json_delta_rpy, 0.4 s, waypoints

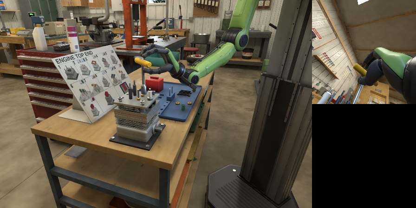R 608 -151 1089, 99 -8 -8, 8 9 99, 38, tips 15 20 124, 21 73 125, 4 74 125, -13 73 122. Base. Camera 916 448 1240, -46 -79 -42, -86 50 -1

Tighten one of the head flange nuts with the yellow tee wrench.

{"arm": {"position": {"x": 0.3, "y": 1.3, "z": 0.4}, "rotation": {"roll": 1.1, "pitch": 3.5, "yaw": 0.5}, "thumb": {"thumb_x": 0.1, "thumb_y": 0.4, "thumb_z": 0.1}, "index": {"index_x": 0.0, "index_y": 0.5, "index_z": -0.1}, "middle": {"middle_x": 0.0, "middle_y": 0.3, "middle_z": 0.0}, "ring": {"ring_x": 0.0, "ring_y": 0.3, "ring_z": 0.0}}}
